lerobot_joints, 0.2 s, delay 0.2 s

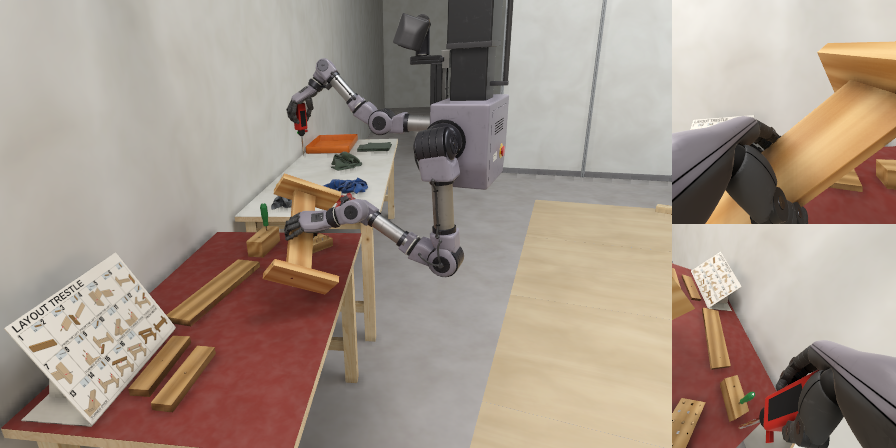R joints 86 -9 52 18 -100 -32, 718 -115 548, 14 -5 -99, 68 73 6, 32, tips -6 21 121, 22 63 124, 5 71 125, -14 79 122, -32 66 109. L joints -11 -1 131 -16 -51 48, 479 294 241, 65 -21 -73, -67 -62 -41, 70, tips 14 -5 124, 25 -91 126, 5 -89 126, -15 -92 121, -38 -95 107. Torso joints 494. Base. Camera -380 1504 801, 48 -81 -34, -87 -49 -6
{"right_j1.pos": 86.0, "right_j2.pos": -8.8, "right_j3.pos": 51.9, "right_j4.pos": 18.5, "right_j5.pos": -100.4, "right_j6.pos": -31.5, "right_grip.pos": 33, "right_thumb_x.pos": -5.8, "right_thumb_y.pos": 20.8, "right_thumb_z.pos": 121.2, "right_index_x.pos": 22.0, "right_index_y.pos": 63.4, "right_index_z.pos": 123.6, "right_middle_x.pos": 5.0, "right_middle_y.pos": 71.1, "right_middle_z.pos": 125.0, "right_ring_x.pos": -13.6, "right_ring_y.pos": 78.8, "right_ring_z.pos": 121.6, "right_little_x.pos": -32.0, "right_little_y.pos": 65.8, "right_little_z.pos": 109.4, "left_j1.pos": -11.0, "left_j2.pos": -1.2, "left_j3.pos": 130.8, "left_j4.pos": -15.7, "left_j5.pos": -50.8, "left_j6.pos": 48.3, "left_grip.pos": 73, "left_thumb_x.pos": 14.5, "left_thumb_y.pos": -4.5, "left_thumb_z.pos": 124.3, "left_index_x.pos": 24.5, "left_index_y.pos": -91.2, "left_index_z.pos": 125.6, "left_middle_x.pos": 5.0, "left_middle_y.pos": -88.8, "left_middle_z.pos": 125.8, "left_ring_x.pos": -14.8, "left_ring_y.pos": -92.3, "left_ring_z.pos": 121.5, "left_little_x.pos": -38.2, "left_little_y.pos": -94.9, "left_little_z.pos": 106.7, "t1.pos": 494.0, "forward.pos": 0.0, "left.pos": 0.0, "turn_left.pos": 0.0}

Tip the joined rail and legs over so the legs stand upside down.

{"right_j1.pos": 86.1, "right_j2.pos": -8.9, "right_j3.pos": 51.8, "right_j4.pos": 18.5, "right_j5.pos": -100.3, "right_j6.pos": -31.5, "right_grip.pos": 17, "right_thumb_x.pos": 10.9, "right_thumb_y.pos": 66.9, "right_thumb_z.pos": 104.1, "right_index_x.pos": 20.0, "right_index_y.pos": 40.4, "right_index_z.pos": 113.6, "right_middle_x.pos": 5.0, "right_middle_y.pos": 53.2, "right_middle_z.pos": 118.0, "right_ring_x.pos": -11.7, "right_ring_y.pos": 71.2, "right_ring_z.pos": 120.7, "right_little_x.pos": -31.0, "right_little_y.pos": 65.8, "right_little_z.pos": 109.4, "left_j1.pos": -10.9, "left_j2.pos": -0.6, "left_j3.pos": 131.1, "left_j4.pos": -15.5, "left_j5.pos": -51.3, "left_j6.pos": 48.5, "left_grip.pos": 58, "left_thumb_x.pos": 18.6, "left_thumb_y.pos": -55.4, "left_thumb_z.pos": 111.5, "left_index_x.pos": 23.6, "left_index_y.pos": -65.5, "left_index_z.pos": 124.6, "left_middle_x.pos": 5.0, "left_middle_y.pos": -77.3, "left_middle_z.pos": 124.4, "left_ring_x.pos": -13.9, "left_ring_y.pos": -83.8, "left_ring_z.pos": 121.5, "left_little_x.pos": -43.5, "left_little_y.pos": -97.2, "left_little_z.pos": 105.2, "t1.pos": 494.3, "forward.pos": 6.8, "left.pos": -8.5, "turn_left.pos": -9.4}
